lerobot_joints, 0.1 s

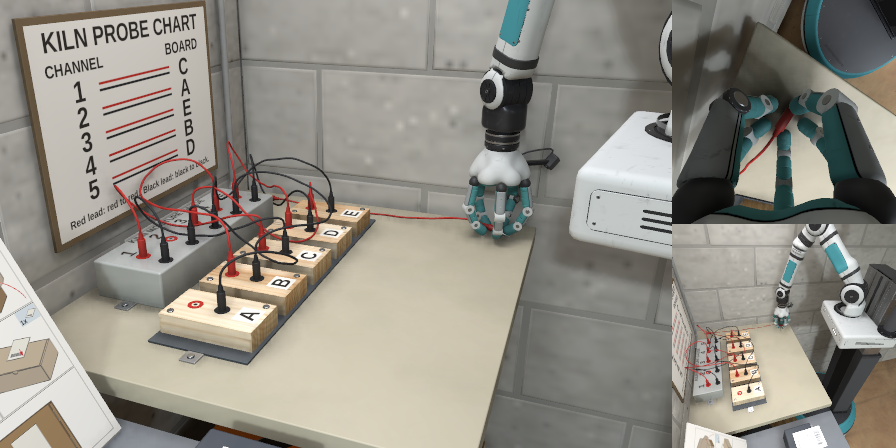R joints 35 36 127 -2 17 -110, 378 -222 17, -2 0 -100, 21 98 -1, 33, tips 0 -24 146, 22 -7 144, 15 20 146, -14 20 147, -23 -8 146. Torso joints 767. Base. Camera 34 858 468, 50 -78 -38, -84 -54 0
{"j1.pos": 34.5, "j2.pos": 36.4, "j3.pos": 127.3, "j4.pos": -2.3, "j5.pos": 17.1, "j6.pos": -110.1, "grip.pos": 21, "thumb_x.pos": 0.0, "thumb_y.pos": -24.4, "thumb_z.pos": 146.4, "index_x.pos": 22.1, "index_y.pos": -6.8, "index_z.pos": 144.2, "middle_x.pos": 14.6, "middle_y.pos": 20.0, "middle_z.pos": 146.3, "ring_x.pos": -14.5, "ring_y.pos": 19.7, "ring_z.pos": 146.7, "little_x.pos": -22.9, "little_y.pos": -7.6, "little_z.pos": 146.4, "t1.pos": 767.2, "forward.pos": 0.0, "left.pos": 0.0, "turn_left.pos": 0.0}

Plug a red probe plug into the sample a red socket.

{"j1.pos": 33.7, "j2.pos": 37.8, "j3.pos": 125.8, "j4.pos": -5.1, "j5.pos": 18.6, "j6.pos": -106.6, "grip.pos": 10, "thumb_x.pos": 0.0, "thumb_y.pos": -15.2, "thumb_z.pos": 146.5, "index_x.pos": 16.5, "index_y.pos": -5.4, "index_z.pos": 146.2, "middle_x.pos": 9.0, "middle_y.pos": 12.8, "middle_z.pos": 146.3, "ring_x.pos": -8.9, "ring_y.pos": 11.6, "ring_z.pos": 146.7, "little_x.pos": -14.3, "little_y.pos": -4.6, "little_z.pos": 146.4, "t1.pos": 766.6, "forward.pos": 0.1, "left.pos": 0.0, "turn_left.pos": 0.0}
